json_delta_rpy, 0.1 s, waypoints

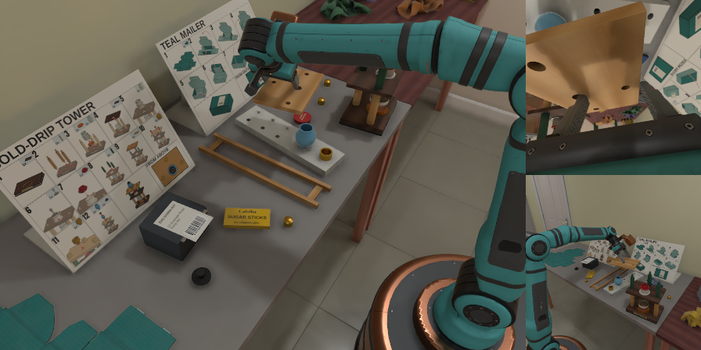R 745 -54 206, 15 -59 -79, 97 23 0, 79. Camera 210 736 821, 42 -55 -72, -80 -60 0

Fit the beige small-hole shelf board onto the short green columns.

{"arm": {"position": {"x": -19.6, "y": -38.0, "z": 27.0}, "rotation": {"roll": -0.7, "pitch": 0.0, "yaw": 2.0}, "grip": 0.63}}
